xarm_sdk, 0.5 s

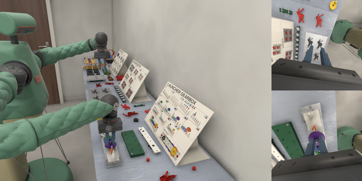R 539 -504 58, 0 0 -100, -100 -4 0, 16. L 568 52 291, 0 0 -100, -100 -3 0, 25. Base. Camera 449 -1209 613, 27 89 -37, 96 -28 3
right.set_servo_cartesian([539.0, -504.4, 57.8, -179.9, -0.1, -87.8])
right.set_gripper_position(122)
left.set_servo_cartesian([567.6, 52.5, 290.9, 180.0, -0.1, -88.5])
left.set_gripper_position(193)
base.move(0.0, 0.0, 0.0)

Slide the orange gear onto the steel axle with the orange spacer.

right.set_servo_cartesian([539.8, -502.1, 67.9, -180.0, -0.1, -87.8])
right.set_gripper_position(192)
left.set_servo_cartesian([567.6, 52.7, 291.0, 179.9, 0.0, -88.5])
